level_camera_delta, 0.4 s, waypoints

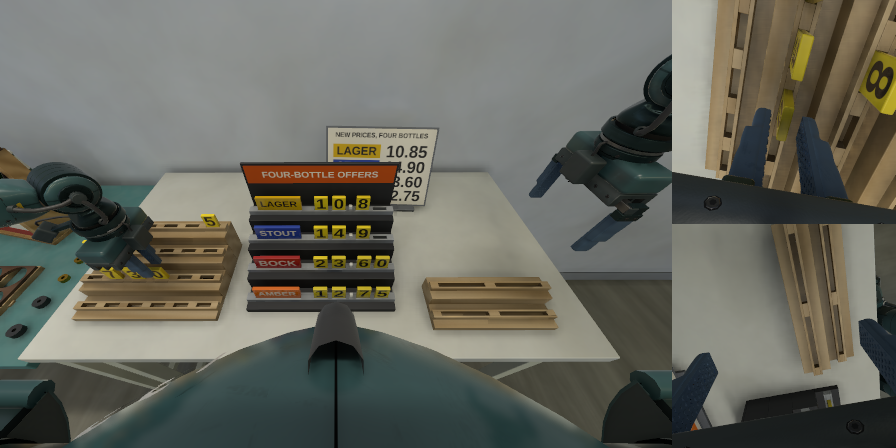R 372 286 278, 1 100 1, 0 1 -100, 110. L -389 429 270, 0 100 0, 0 0 100, 22. Base. Head 0 48. Camera 531, 0 74 67, 100 0 0

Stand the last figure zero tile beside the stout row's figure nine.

R501500500500500502500 L500516500500500499479 E498498
